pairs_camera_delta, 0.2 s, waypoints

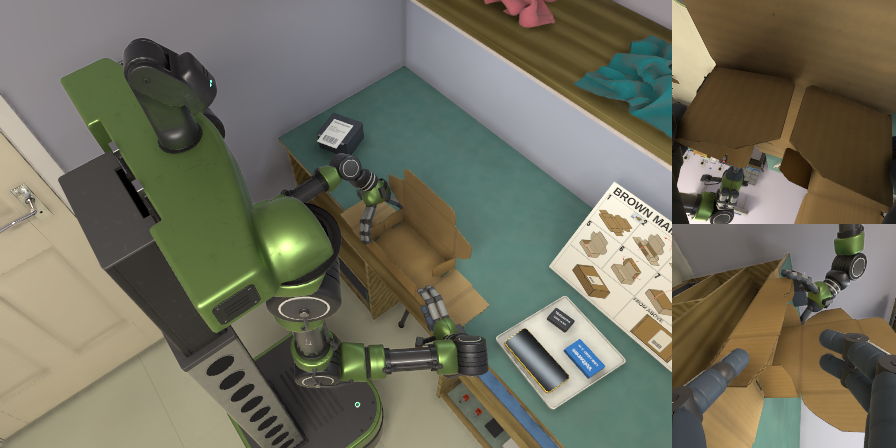R 234 203 1389, -33 -63 70, -9 -72 -69, 60, tips 0 -39 146, 12 38 146, -12 38 146. L 156 15 1584, 32 92 22, 81 -39 43, 126, tips 0 91 134, 12 -83 140, -12 -84 140. Base. Camera 2121, -11 -56 -82

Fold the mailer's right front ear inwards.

R: position x=+14 y=-16 z=+17 rotation rx=+3.0 ry=+5.3 rz=-9.6 grip=+1 thumb thumb_x=+0 thumb_y=+0 thumb_z=+0 index index_x=+0 index_y=+1 index_z=+0 middle middle_x=+0 middle_y=-1 middle_z=+0 | L: position x=+0 y=+0 z=+0 rotation rx=+0.1 ry=+0.1 rz=-0.1 thumb thumb_x=+0 thumb_y=-9 thumb_z=+5 index index_x=+0 index_y=+2 index_z=+1 middle middle_x=+0 middle_y=+16 middle_z=+7 | base forward=+0 left=+0 turn_left=+0.0
